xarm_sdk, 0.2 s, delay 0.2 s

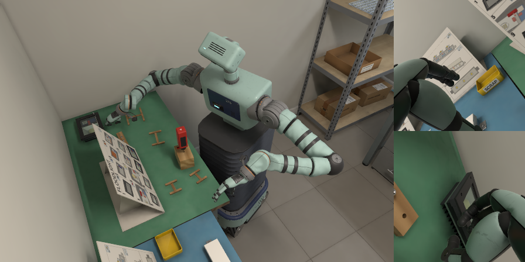R 445 -510 56, -9 -41 -91, 92 -37 7, 8, tips 15 24 90, 15 54 91, 6 37 62. L 463 266 149, 43 -12 -89, -86 23 -45, 81, tips 13 10 103, 18 -89 104, 3 -89 105. Base. Camera 985 637 1165, -51 -48 -71, -66 75 -4
right.set_servo_cartesian([445.2, -509.9, 55.6, 175.3, 24.4, 66.1])
right.set_gripper_position(89)
right.move_thumb(14.7, 24.3, 90.1)
right.move_index(14.8, 54.1, 91.2)
right.move_middle(5.5, 36.6, 61.9)
left.set_servo_cartesian([463.3, 266.4, 148.6, -153.3, -0.5, -105.1])
left.set_gripper_position(850)
left.move_thumb(12.8, 10.3, 103.3)
left.move_index(17.8, -89.0, 104.3)
left.move_middle(3.4, -89.5, 105.3)
base.move(0.0, 0.0, 0.0)

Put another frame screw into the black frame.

right.set_servo_cartesian([456.2, -442.8, 26.0, 176.7, 12.5, 69.8])
right.move_thumb(14.8, 23.9, 90.2)
right.move_middle(5.5, 36.6, 62.1)
left.set_servo_cartesian([463.4, 266.4, 148.6, -153.3, -0.5, -105.1])
left.move_thumb(12.7, 10.2, 103.3)
